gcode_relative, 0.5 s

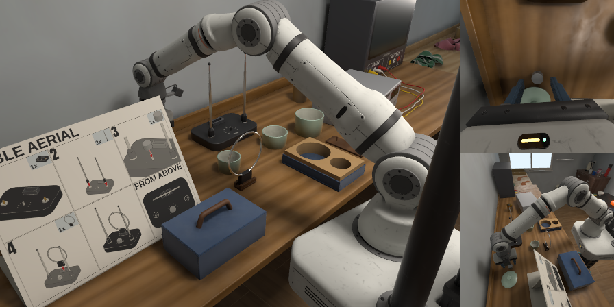R 689 241 44, 1 0 -100, -96 -27 -1, 55. Camera -292 651 652, 71 -48 -52, -56 -83 0

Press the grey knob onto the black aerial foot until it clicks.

G91 G1 X-0.1 Y-0.7 Z-27.7 A-0.4 B0.3 C0.0 S54.6
